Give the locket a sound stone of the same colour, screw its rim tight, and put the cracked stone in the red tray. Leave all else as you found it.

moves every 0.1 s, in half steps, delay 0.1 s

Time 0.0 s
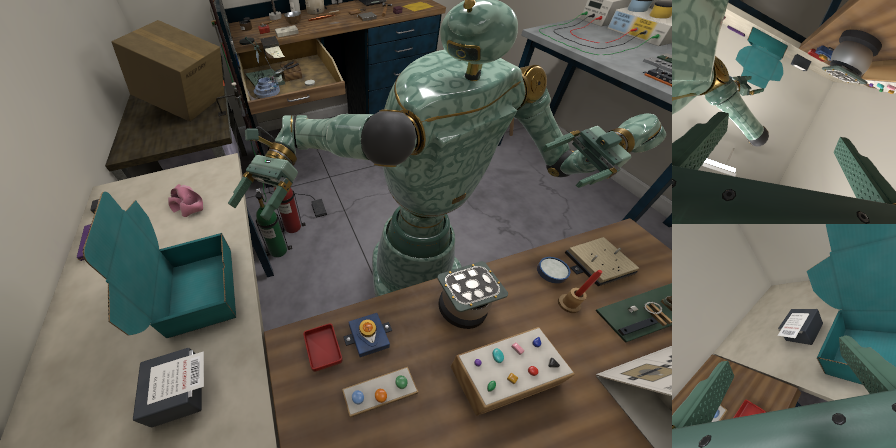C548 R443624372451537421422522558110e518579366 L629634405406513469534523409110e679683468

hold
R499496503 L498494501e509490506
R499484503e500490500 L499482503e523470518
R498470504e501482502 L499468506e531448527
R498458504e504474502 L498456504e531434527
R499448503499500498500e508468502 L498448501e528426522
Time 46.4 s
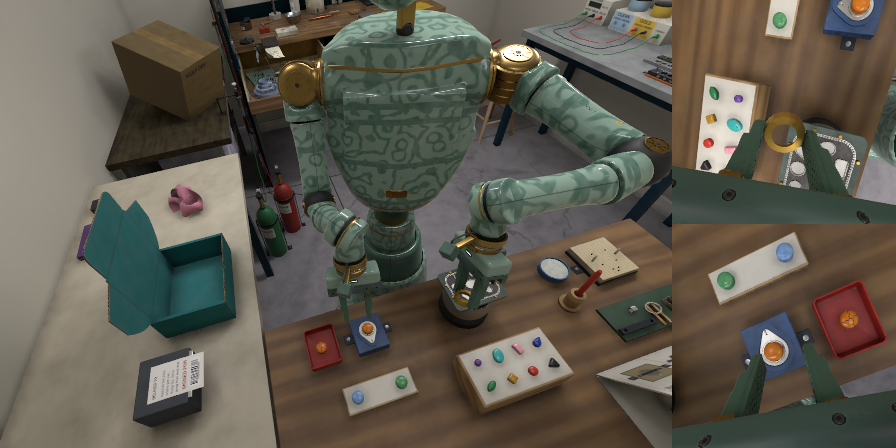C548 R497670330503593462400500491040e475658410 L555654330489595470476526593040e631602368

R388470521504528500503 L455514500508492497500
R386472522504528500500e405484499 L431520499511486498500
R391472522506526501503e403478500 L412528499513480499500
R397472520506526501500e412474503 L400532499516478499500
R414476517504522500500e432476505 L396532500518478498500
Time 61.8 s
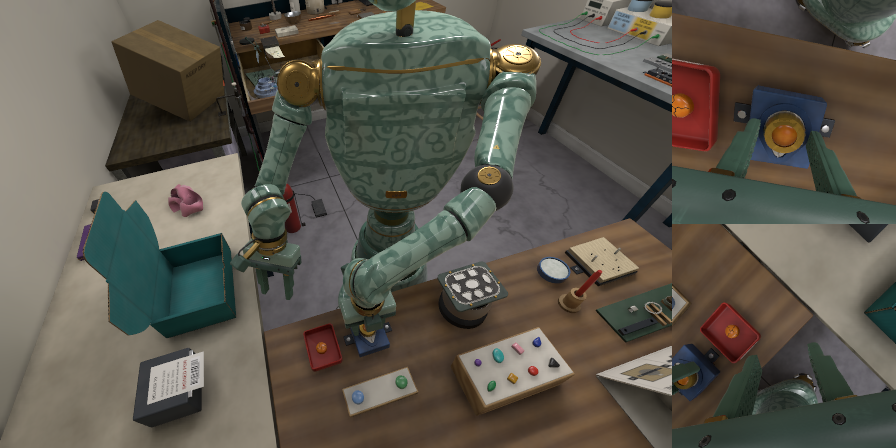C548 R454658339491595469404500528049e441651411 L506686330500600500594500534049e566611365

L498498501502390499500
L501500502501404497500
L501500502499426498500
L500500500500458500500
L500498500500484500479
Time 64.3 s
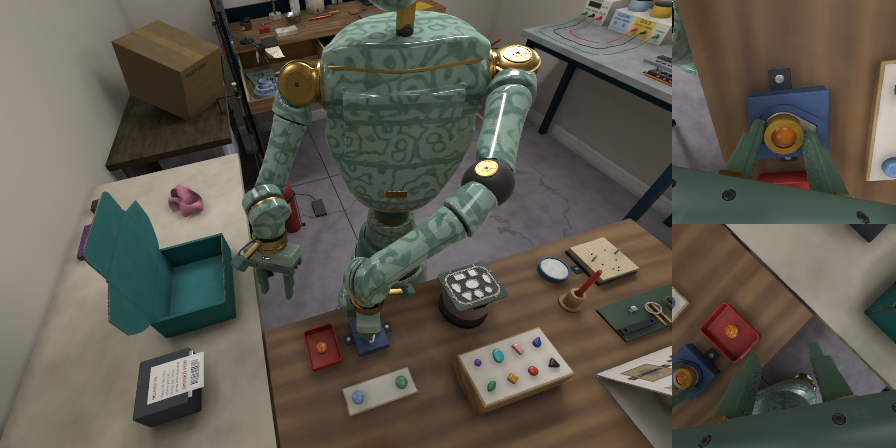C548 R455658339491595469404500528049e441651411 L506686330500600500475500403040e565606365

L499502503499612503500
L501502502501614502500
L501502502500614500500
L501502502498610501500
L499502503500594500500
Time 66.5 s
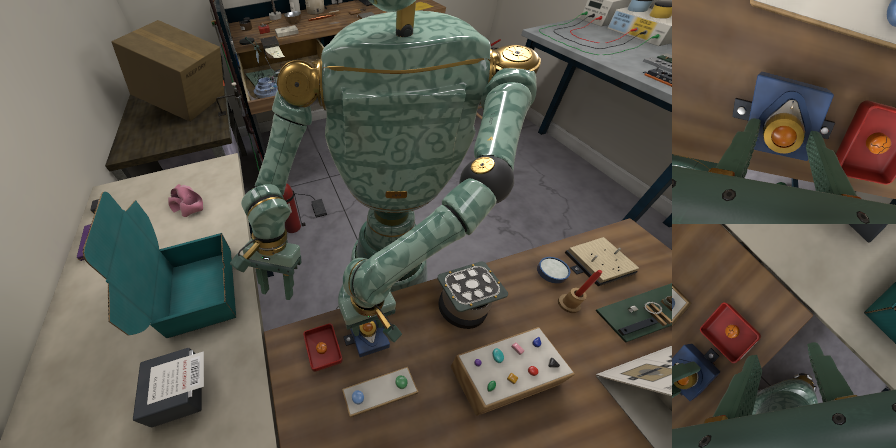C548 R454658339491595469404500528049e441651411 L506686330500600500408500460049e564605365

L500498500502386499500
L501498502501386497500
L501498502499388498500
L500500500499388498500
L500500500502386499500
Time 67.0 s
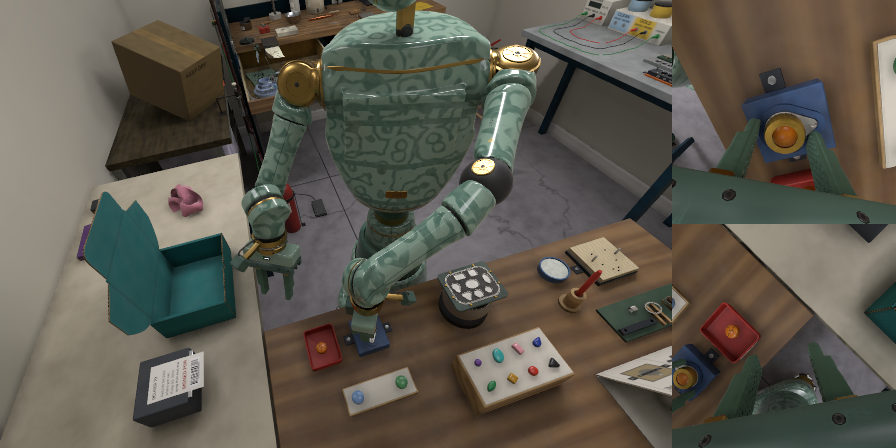C548 R454658339491595469404500528049e441651411 L506686330500600500487500401049e564606365

L500500500502386499500
L502498499501388497500
L501498502501388497500
L501500502501388497500
L501500502501388497500
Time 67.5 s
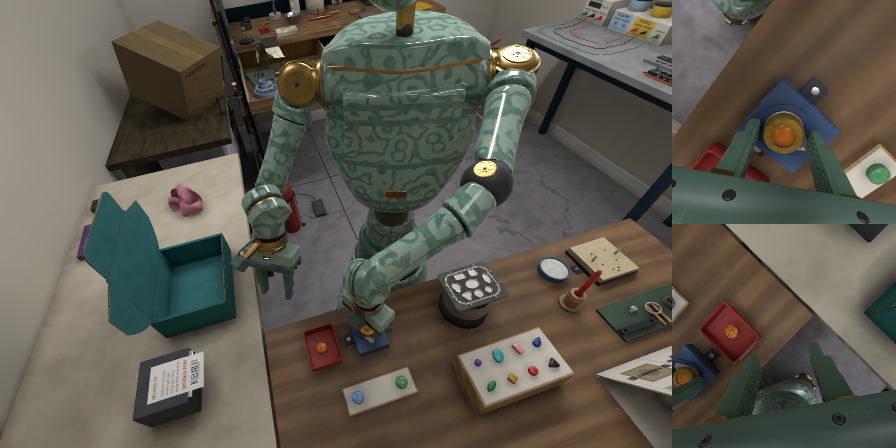C548 R455658339491595469404500528049e441651411 L506686330500600500578500437049e565607365

L500498500499386498500e506514501
L500498500499386498500
L500500500502388499500
L501500502502388499500
L500498500501388497500
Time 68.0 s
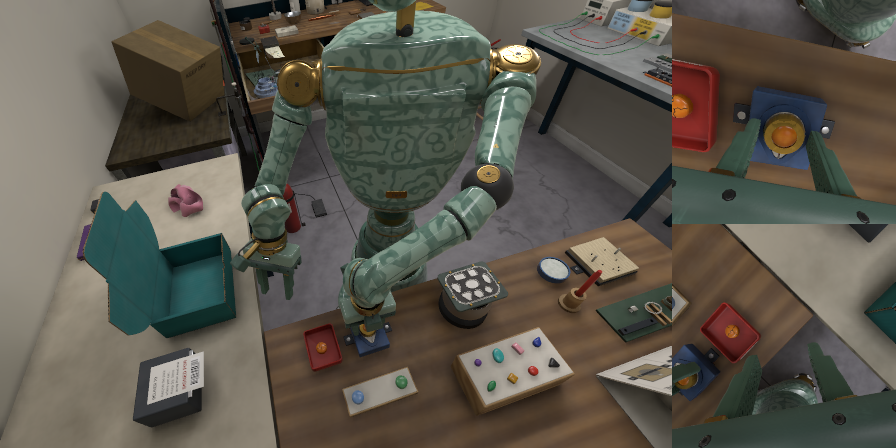C548 R455658339491595469404500528049e441651411 L506686330500600500594500534049e566610365

L500500500501390497500
L499500503502404499500
L501500502500426500500
L500498500500458500500
L500498500500484500479
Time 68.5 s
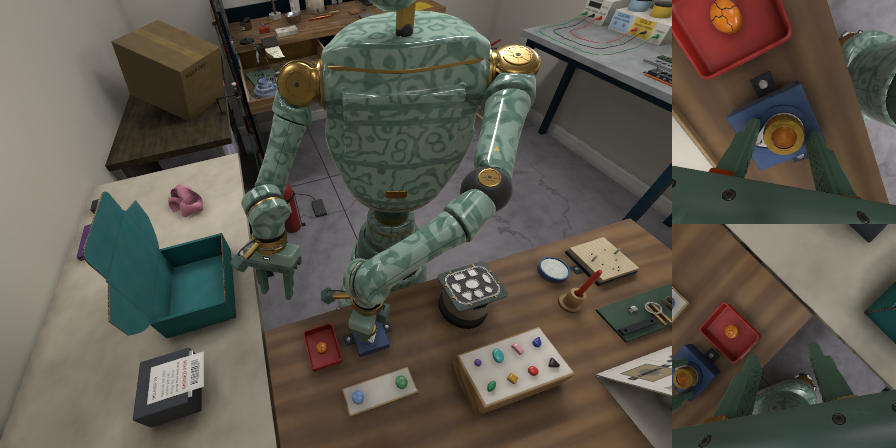C548 R454658339491595469404500528049e441651411 L506686330500600500532500595049e566612366

L501500502500498500500
L501500502500508500500
L501500502500530500500
L500500500500556500500
L500500500498582501500
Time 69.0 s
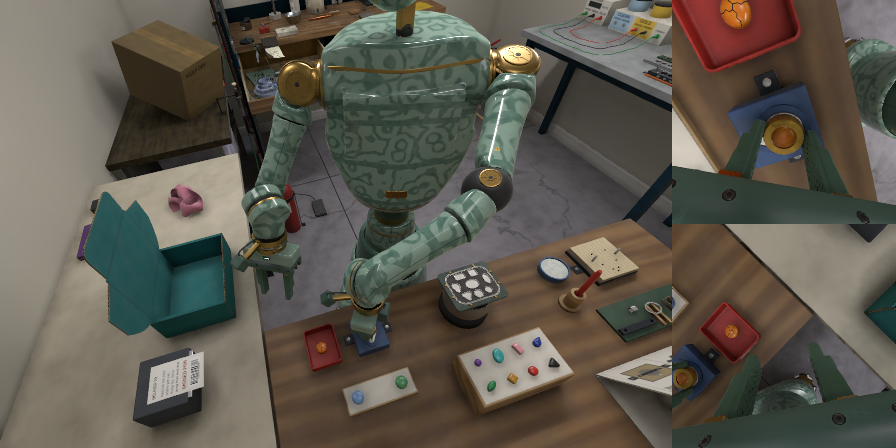C548 R455658339491595469404500528049e441651411 L506686330500600500534500594040e566612366

L500500500498602501500
L500500500498612501500
L500500500498612501500
L500500500499612503500
L500500500499614503500
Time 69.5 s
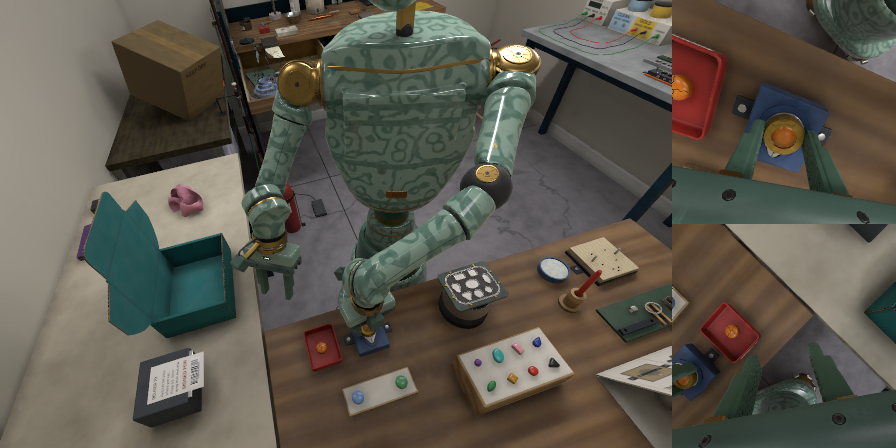C548 R455658339491595469404500528049e441651411 L506686330501600500594499533040e565609365

L500500500498614504500
L498502501498612504500
L498502501499612503500
L498502501499614503500
L498502501499614503500
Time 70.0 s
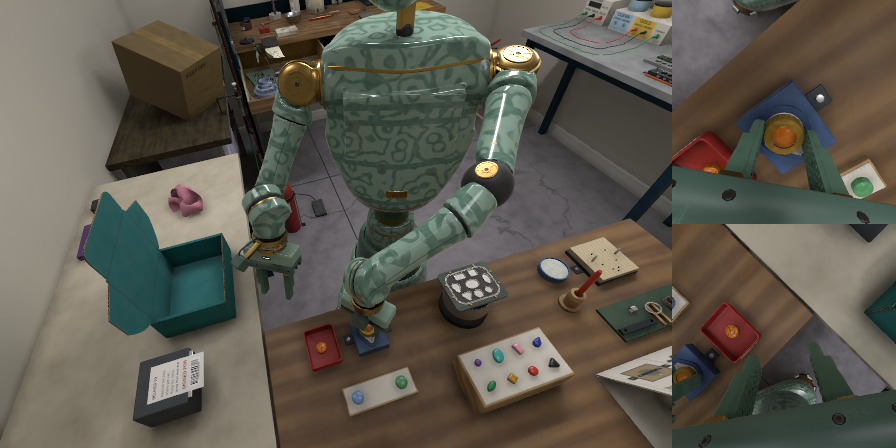C548 R455658339491595469404500528049e441651411 L506686330500600500577500436040e565607365

L498502501499612503500
L498502501501612502500
L498502501501614502500
L499502503501614502500
L499502503499612503500
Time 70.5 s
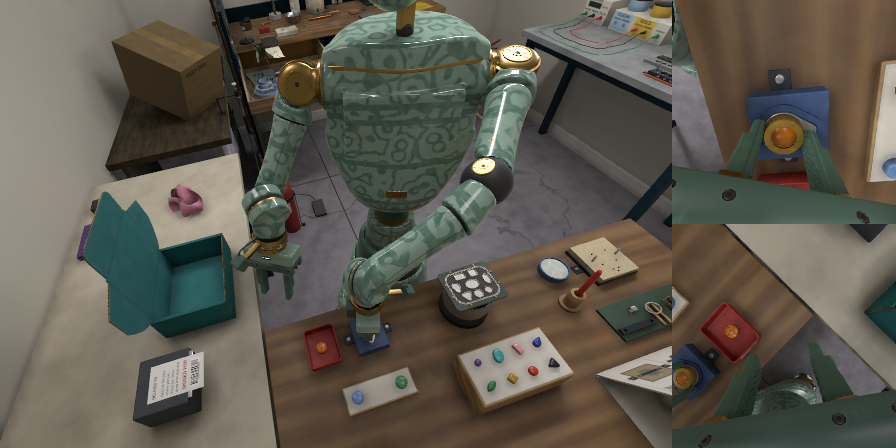C548 R455658339491595469404500528049e441651411 L506686330500600500485500401040e564606365

L499502503499612503500
L499502503501608502500
L499502503500586500500
L499502503500562500500
L499502503500548500500
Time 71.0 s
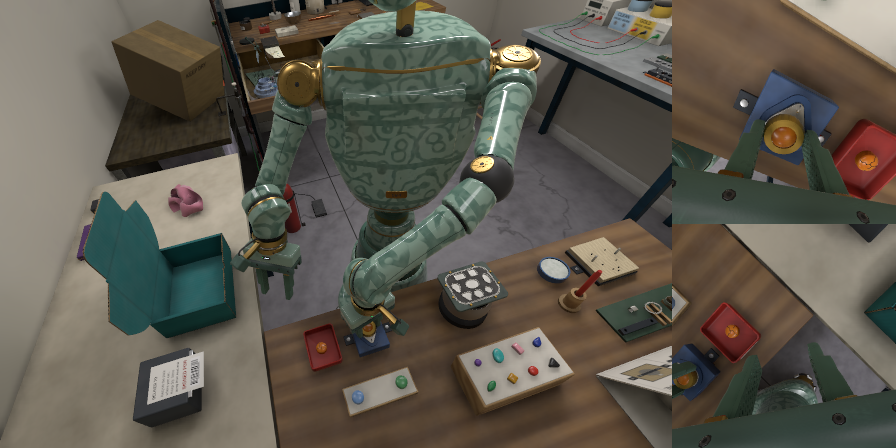C548 R455658339491595469404500528049e441651411 L506686330500600499411500454040e564604364

L499502503500546500500
L499502503500546500500
L499502503500544500500
L499502503500534500500
L499502503500524500500
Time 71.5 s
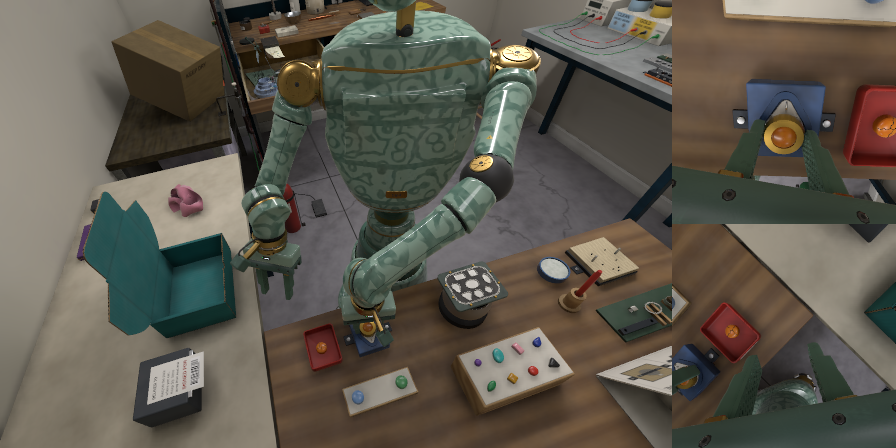C548 R455658339491595469404500528049e441651411 L506686330500600500400500494041e564604365

L500498500500492500500
hold
hold
hold
hold
L500500500500500500512
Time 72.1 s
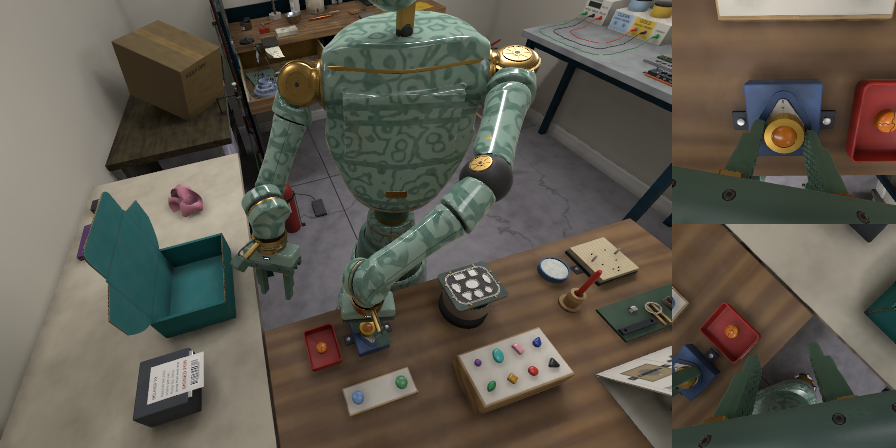C548 R454658339491595469404500528049e441651411 L506686330500600500400500495040e563604365

hold
hold
L501498502
L501492502
L500476500
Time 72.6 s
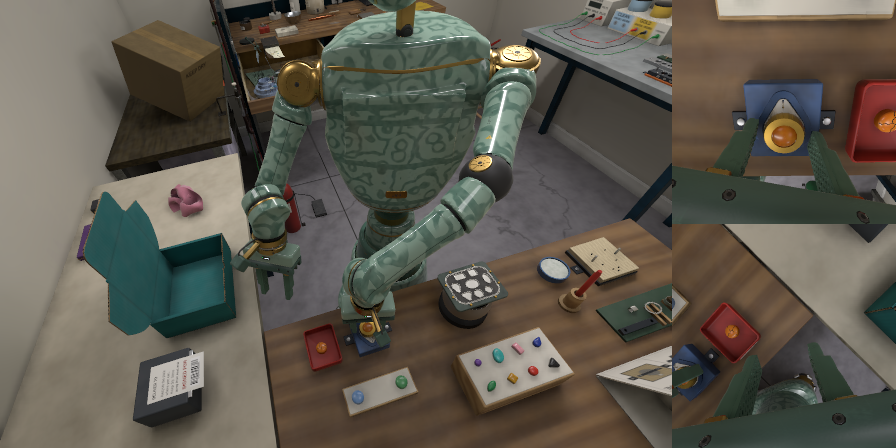C548 R454658339491595469404500528049e441651411 L506686330500600500400500495052e563604365

L503460501500498500500
L509444504
L517442508498492504503
L528452511494478509500
L538462512492468510503
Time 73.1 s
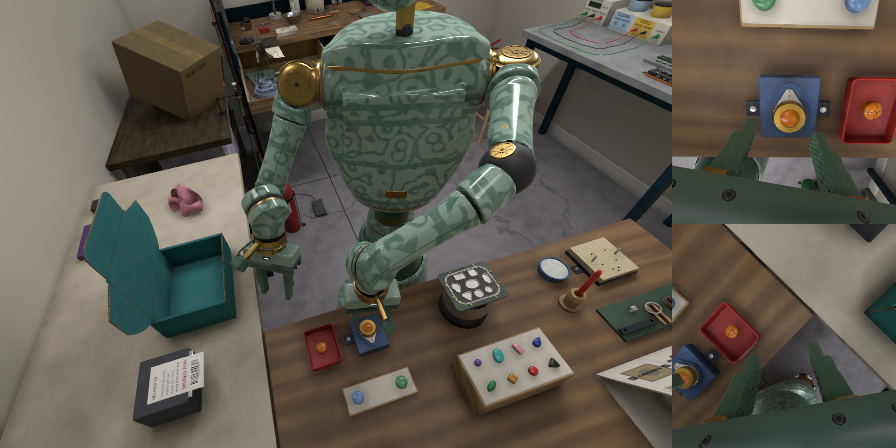C548 R454658339491595469404500528049e441651411 L508675331498600498400498491055e569596361

L546468513493464511500
L547470515491464513503
L550470516491464513500
L550470516491464513503
L550470516490464511500
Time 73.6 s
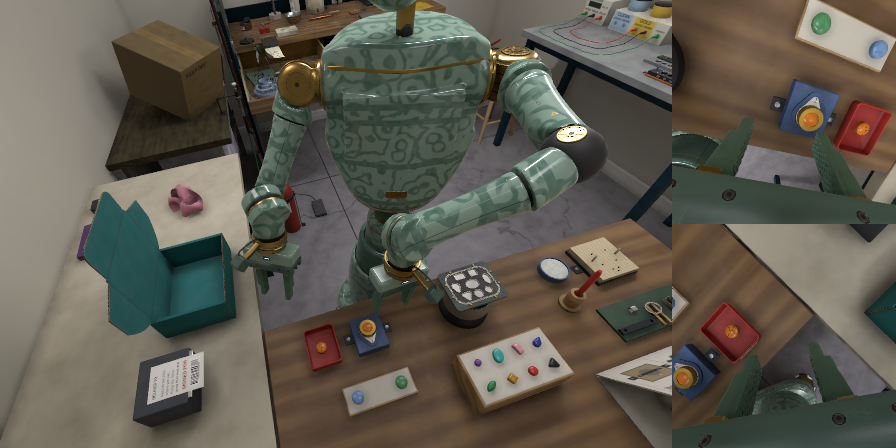C548 R455658339491595469404500528049e441651411 L520667334489599487409485460065e591587357

L550472516492464510503
L551470513493464511500
L548472512493466511500
L541476512494472509500
L527484509494480506500
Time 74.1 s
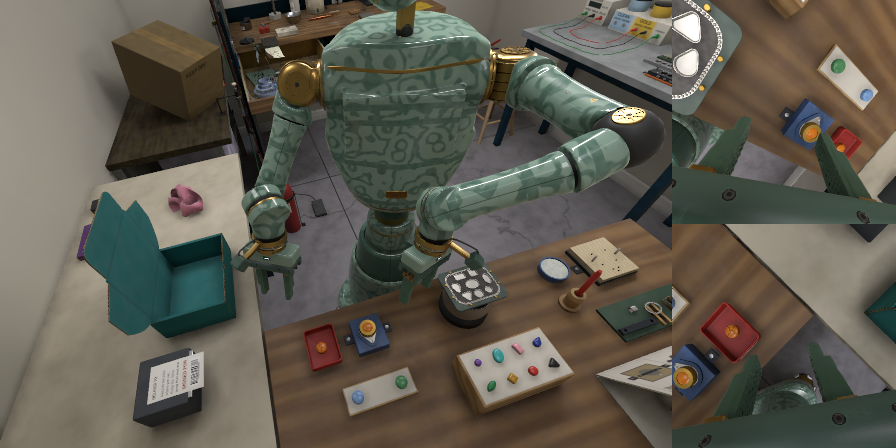C548 R455658339491595469404500528049e441651411 L533659337484596476428471436068e609582358

L512494504
L504498502500498500503
hold
hold
L500500500
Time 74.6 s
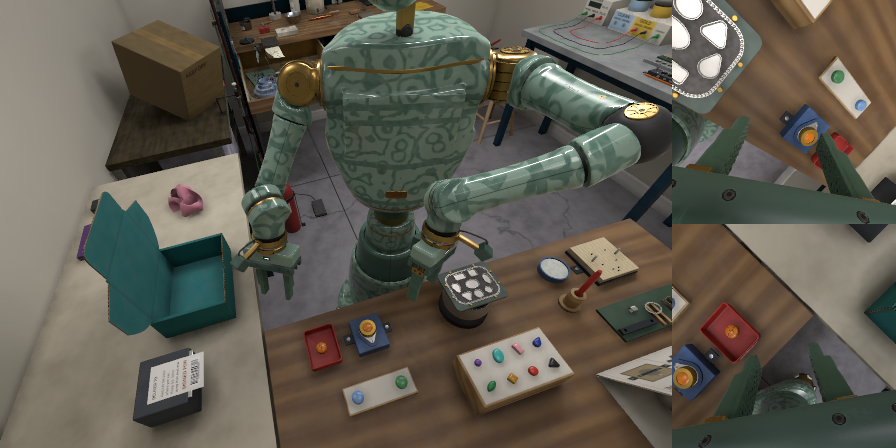C548 R455658339491595469404500528049e441651411 L536658338483595473433469432071e613581359

hold
hold
hold
hold
hold
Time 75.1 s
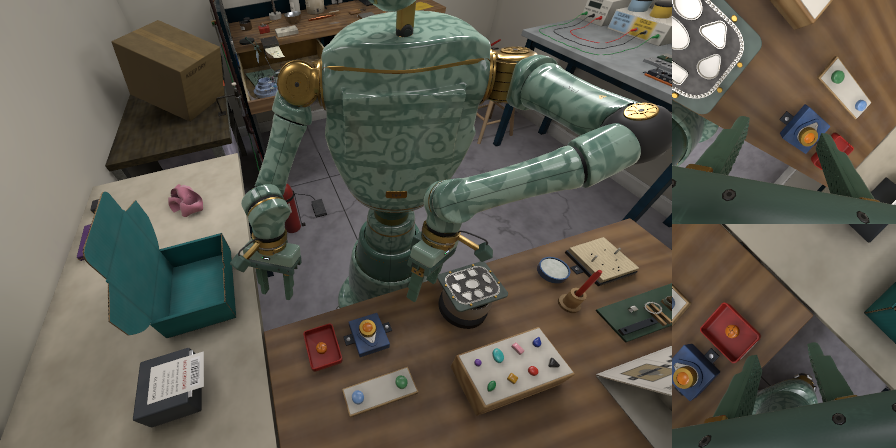C548 R455658339491595469404500528049e441651411 L536658338483595473433469432071e613581359

hold
hold
hold
hold
hold
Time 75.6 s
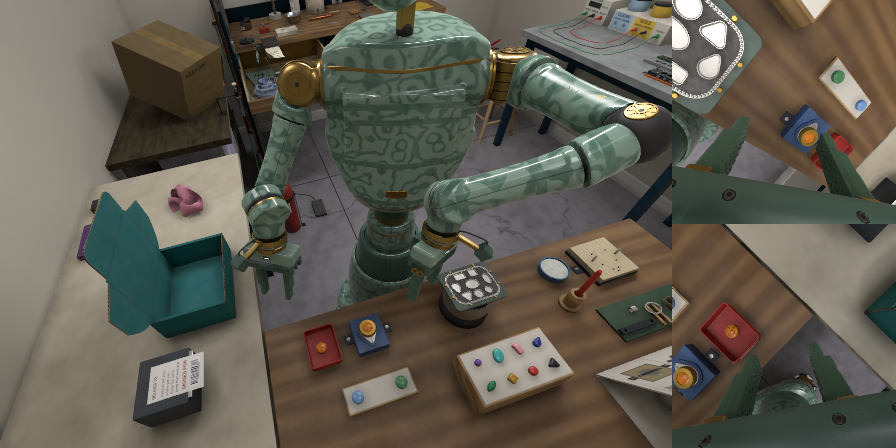C548 R455658339491595469404500528049e441651411 L536658338483595473433469432071e613581359

done
